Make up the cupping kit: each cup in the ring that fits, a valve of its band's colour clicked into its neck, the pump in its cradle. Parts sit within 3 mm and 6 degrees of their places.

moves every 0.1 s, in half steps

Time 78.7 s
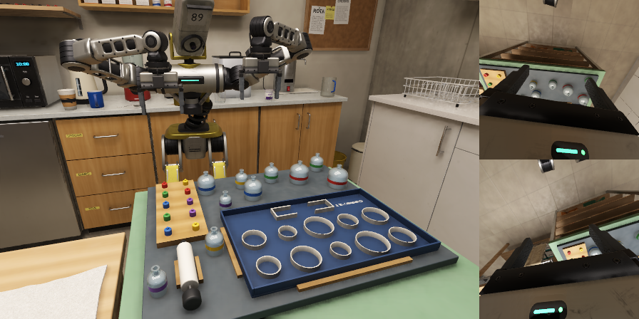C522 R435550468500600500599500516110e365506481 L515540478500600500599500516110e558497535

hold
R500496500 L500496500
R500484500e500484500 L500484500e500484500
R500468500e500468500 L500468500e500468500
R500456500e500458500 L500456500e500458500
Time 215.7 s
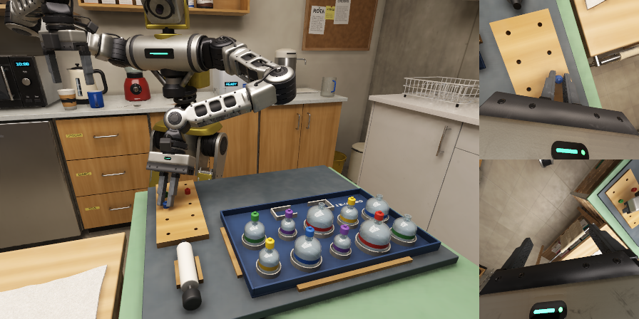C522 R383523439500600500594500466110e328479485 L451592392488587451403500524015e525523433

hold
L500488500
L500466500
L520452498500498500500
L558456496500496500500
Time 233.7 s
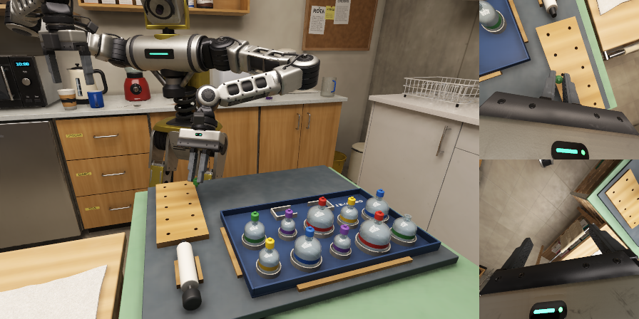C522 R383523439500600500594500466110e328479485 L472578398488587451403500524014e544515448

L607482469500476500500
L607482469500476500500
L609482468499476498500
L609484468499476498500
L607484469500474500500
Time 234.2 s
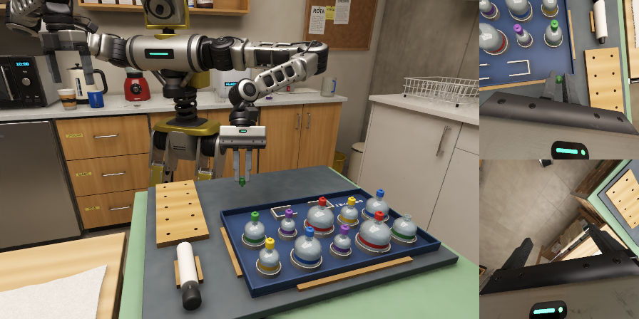C522 R383523439500600500594500466110e328479485 L502573389499586450400500501014e553507463

L607484469500474500500
L608484471502474499500
L608484471500474500500
L607484469499474498500
L607484469499474498500
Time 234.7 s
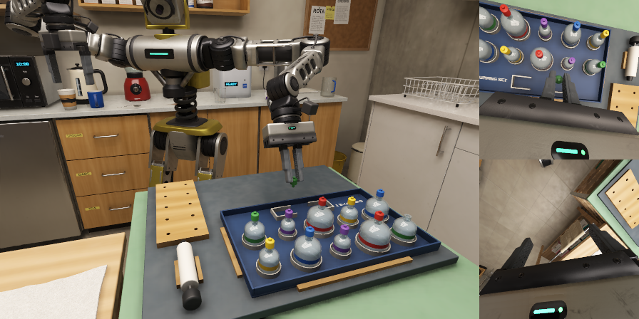C522 R383523439500600500594500466110e328479485 L531569380512587451403500477014e556503469

L608484471500474500500
L608486471500474500500
L607490469500476500500
L607492469499478498500
L607494469499478498500
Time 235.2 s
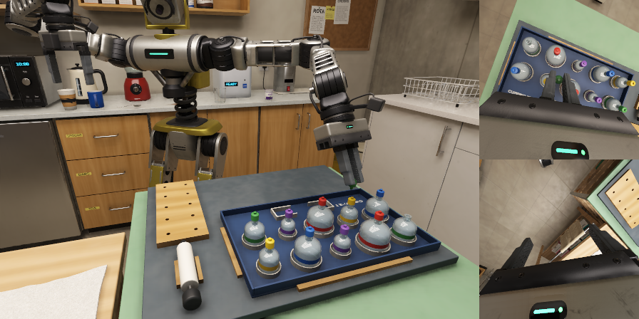C522 R383523439500600500594500466110e328479485 L561566372522587455410500456014e555503468

L605500470499478498500
L604514471500480500500
L599532471500482500500e476524447
L577542477499486498500
L545538485498492497500
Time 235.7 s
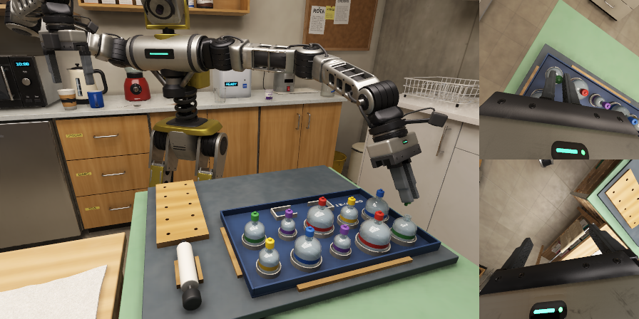C522 R383523439500600500594500466110e328479485 L584571365528587459418499442014e549509456

L518532494501496497500
L503516498
hold
hold
hold
L500504500
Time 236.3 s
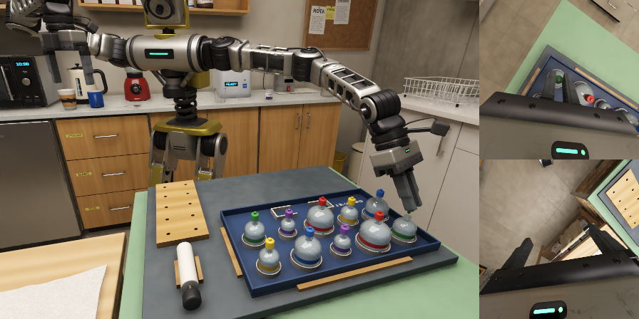C522 R383523439500600500594500466110e328479485 L587576364530587460419501441014e547511453

L499510498
L497514499
L498516501
L500520504
L500524504
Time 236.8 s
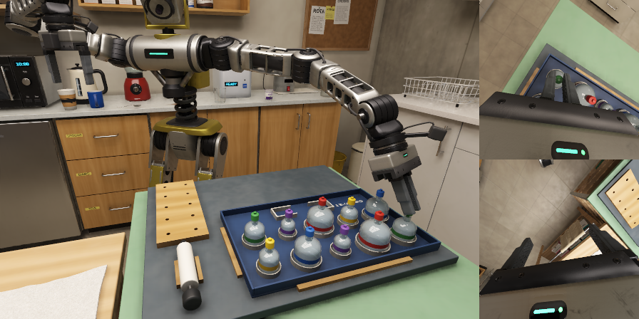C522 R383523439500600500594500466110e328479485 L587578364530586459419500441014e547512453

L501528506
L500526504
L500506500
L501494497
hold
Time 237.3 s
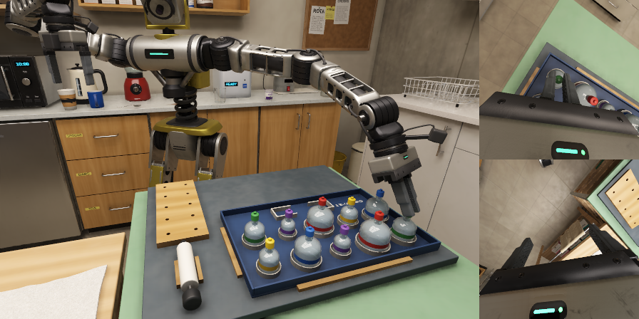C522 R383523439500600500594500466110e328479485 L587579364530587460419500441014e547513452

L500500500
hold
hold
hold
hold
L500500500500500500528
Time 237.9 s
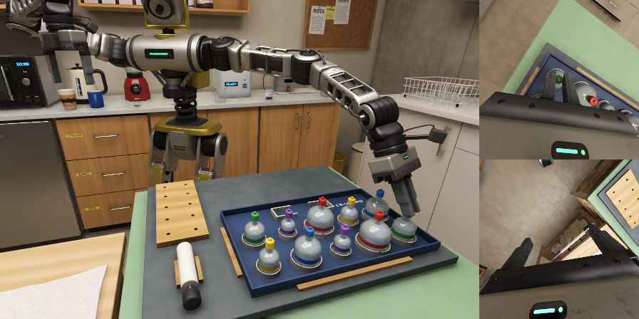C522 R383523439500600500594500466110e328479485 L587579364530587460419500441014e547513452

hold
hold
hold
L497490499
L495468499
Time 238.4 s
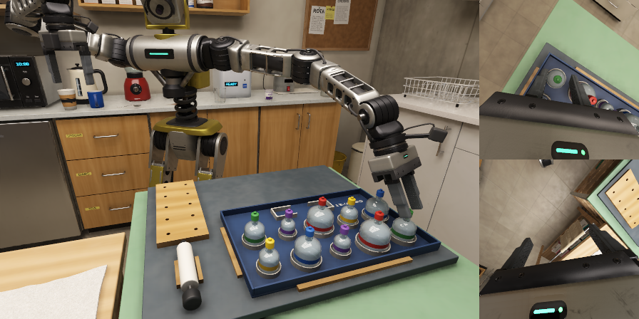C522 R383523439500600500594500466110e328479485 L586578364530587460419501441042e547512452

L474454495498502501500
L439454487501504502500
L414466481503506501500
L403480478504508502500
L399494479502508503500
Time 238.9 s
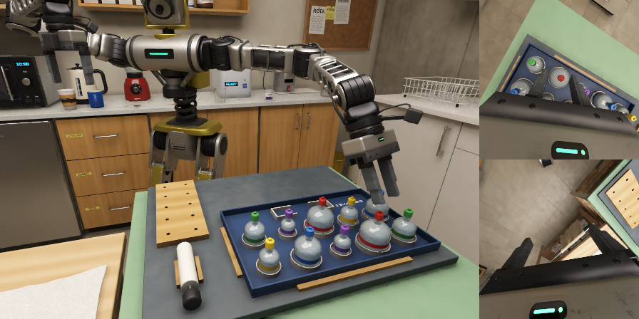C522 R383523439500600500594500466110e328479485 L567568360527588460416500445042e548509454

L396500478502508503500
L396504478504510502500
L395506476504510502500
L396508478504510502500
L399510479504510502500e470504462
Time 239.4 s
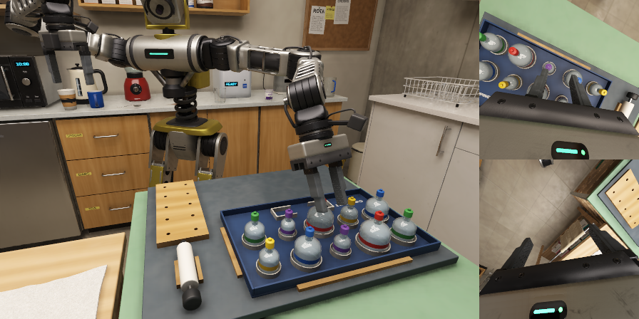C522 R383523439500600500594500466110e328479485 L538570354521589460412500453042e543511447

L399510479504510502500
L399510479504512502500
L397512480504512502500
L397512480504510502500
L398512477504510502500
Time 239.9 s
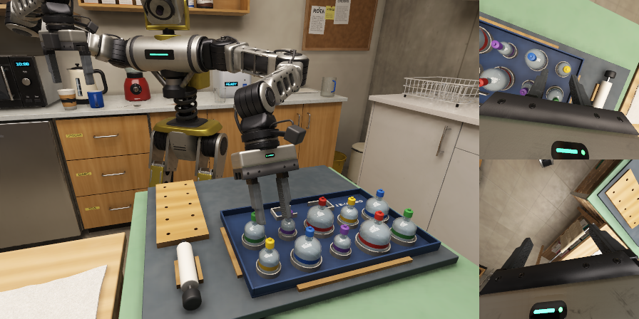C522 R383523439500600500594500466110e328479485 L510573349516591462408500462042e532514437

L399516479503510501500
L399518479503510501500
L399522479504508502500
L402528479504508502500
L405536482503508501500
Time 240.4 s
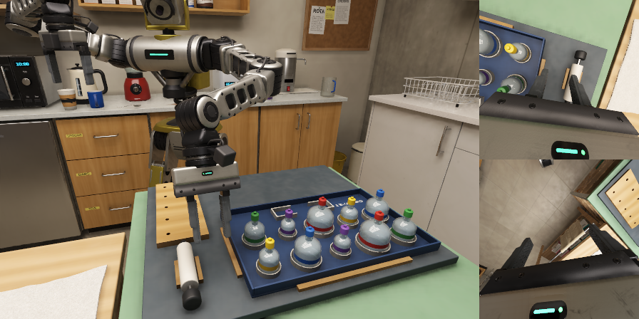C522 R383523439500600500594500466110e328479485 L483579343511593464405500470042e514518426

L425540484502506499500
L454540490500504500500
L479528496
L495512499
hold
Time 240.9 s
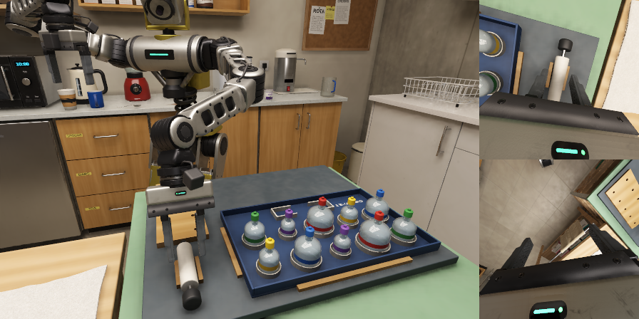C522 R383523439500600500594500466110e328479485 L474586341511593464404500472042e503522423

hold
L498512501
L498524501
L497530499
L500526500
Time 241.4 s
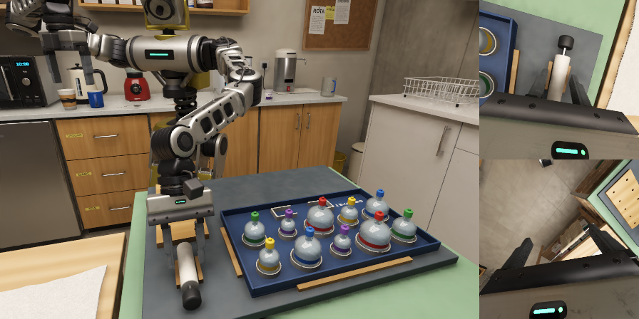C522 R383523439500600500594500466110e328479485 L474591341510593464404500472042e501523423

L500520500
L500510500
L500504500
hold
hold
hold
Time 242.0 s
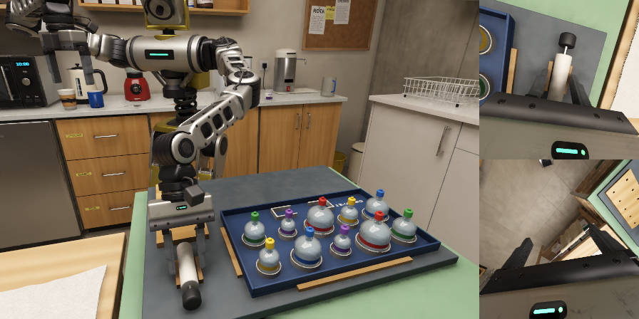C522 R383523439500600500594500466110e328479485 L474593341510593464404500472042e500525423

L500500500500500500479
hold
hold
hold
L500486500
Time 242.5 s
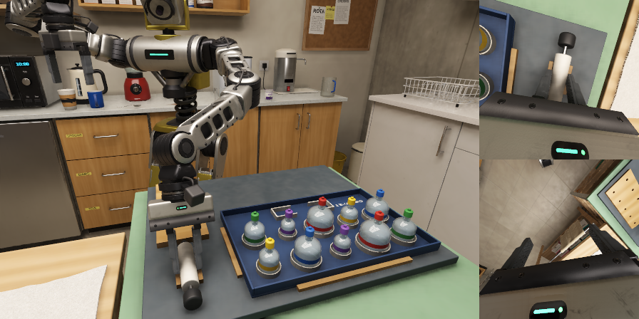C522 R383523439500600500594500466110e328479485 L474593341510593464404500472029e500525423

L501464502
L510440508500508500490
L527424521500524500500
L546422535500538500500
L564436548502546499500
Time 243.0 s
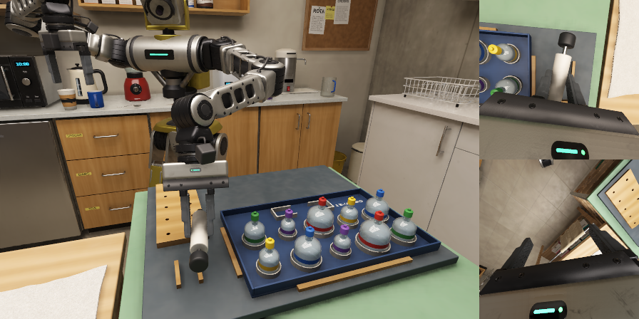C522 R383523439500600500594500466110e328479485 L481576347503592462400500492028e516518427

L573454557503550501500
L577468563503552501500
L580478564500556500500
L583486565500558500500
L584492567501558502500
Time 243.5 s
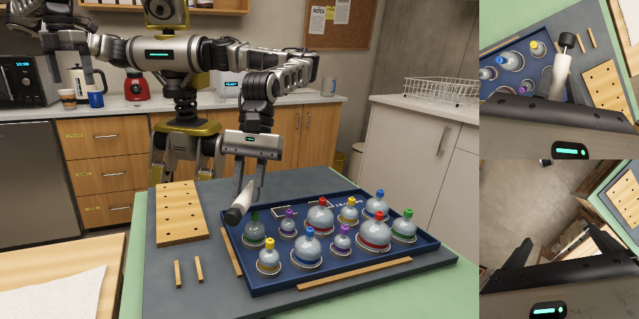C522 R383523439500600500594500466110e328479485 L503569364485593466409500542028e542512445

L584496567501558502500
L584502567502558499500
L583506565500558500500
L583514565500556500500
L583526565500554500500
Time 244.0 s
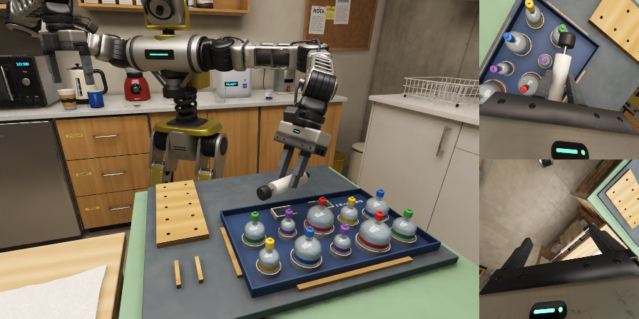C522 R383523439500600500594500466110e328479485 L525571382469593478443500582028e553506463

L575544560502552499500
L563564551502548499500
L545568536499536498500
L525558518499520498500
L509536507
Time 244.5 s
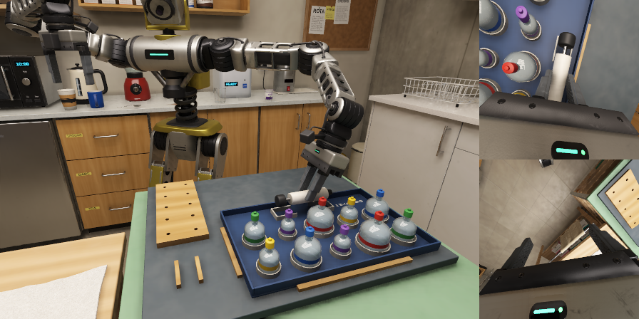C522 R383523439500600500594500466110e328479485 L538586392464593490472500596028e554507465

L501516502500502500500
hold
hold
hold
L497504499503500501500
L496510500508500502500
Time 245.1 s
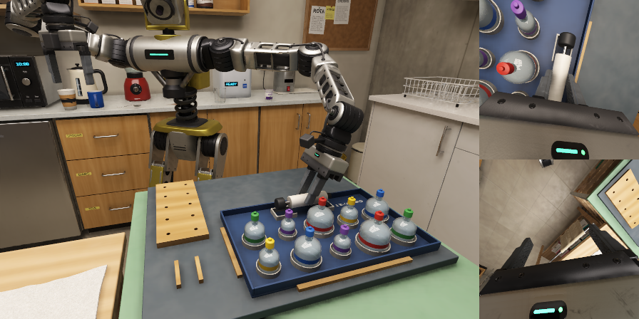C522 R383523439500600500594500466110e328479485 L537588392463593491472498596028e554508463

L497514499511500503500
L498514501509500504500
L499512503
L501512502
L500510500
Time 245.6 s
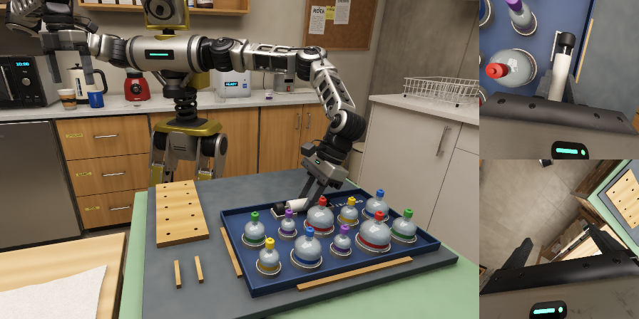C522 R383523439500600500594500466110e328479485 L537591392462592496472493596028e552510460

L500508500
hold
hold
hold
L498500501502502499513
hold
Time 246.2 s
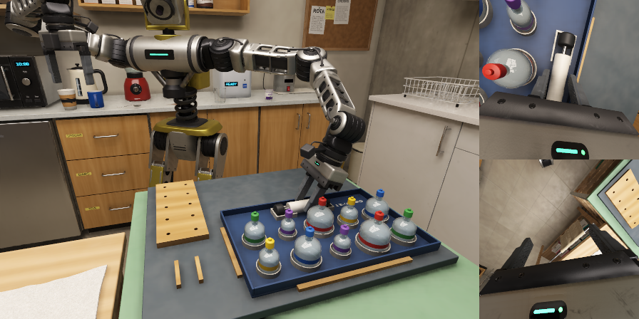C522 R383523439500600500594500466110e328479485 L537592392462592497472492596041e551511460

L500500500500500500500
hold
L500488500495500499500
L500466500488500495500
L501438502488496495500
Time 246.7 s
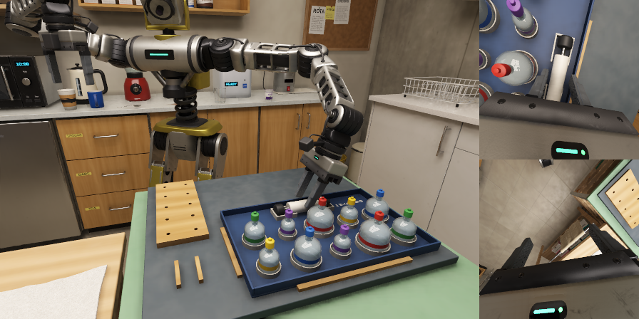C522 R383523439500600500594500466110e328479485 L537587392464593491472498596041e553508462

L501416502493490500500
L499414503498480501500
L497426507500470500500
L495438515500464500500
L493448523500464500500e514480555
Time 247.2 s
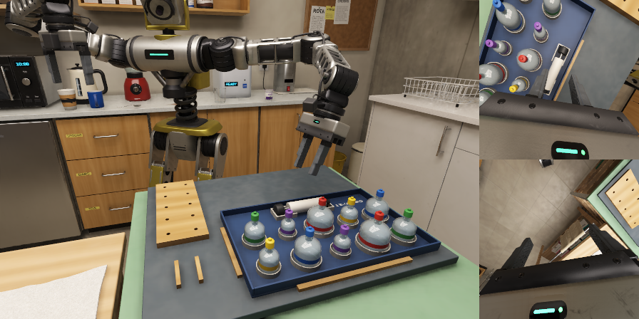C522 R383523439500600500594500466110e328479485 L537567395468593481449500586041e557500474

L491454531501464502500
L487460538501464502500
L485466549500464500500
L482466560500466500500
L483472561501474502500
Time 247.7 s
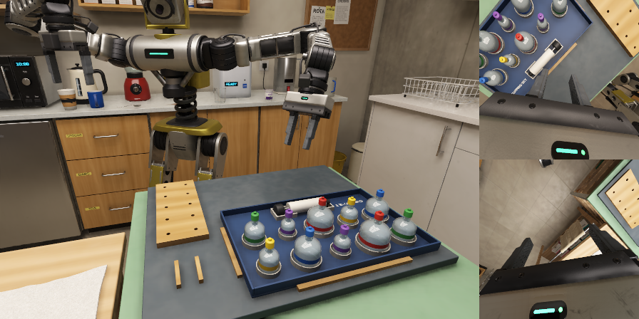C522 R383523439500600500594500466110e328479485 L533557408476593471424501565041e559493491

L484482551501488502500
L489490532
L495496515
L499498503500500500500
L500500500
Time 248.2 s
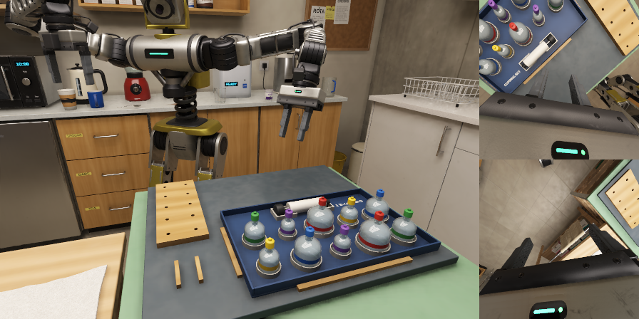C522 R383523439500600500594500466110e328479485 L531555414477593471422500563041e558490499

hold
hold
hold
hold
hold
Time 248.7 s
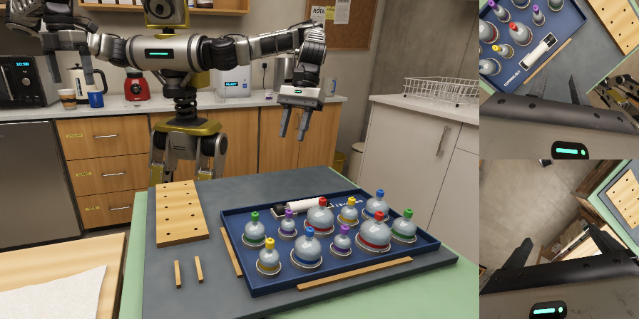C522 R383523439500600500594500466110e328479485 L531555414477593471422500563041e558490499

done
